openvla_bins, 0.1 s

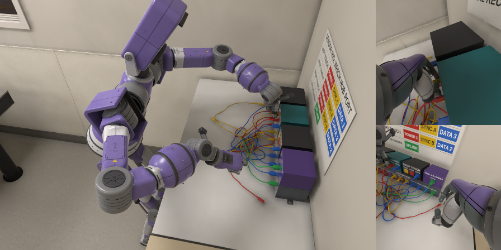R 162 155 1058, 12 45 89, 99 5 -15, 12, tips 17 28 107, 17 66 108, 7 43 74, -10 40 66. L 425 -45 1378, 27 79 55, -8 58 -81, 1, tips 12 -35 106, 18 -58 109, 7 -45 62, -11 -43 55. Base. Camera 1041, -3 -72 -69

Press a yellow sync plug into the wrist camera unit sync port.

128 128 128 128 128 128 32 128 128 128 128 128 128 128 128 128 128 128 128 126 126 126 129 129 127 9 129 128 129 128 127 128 128 128 128 128 128 128 128 128 128
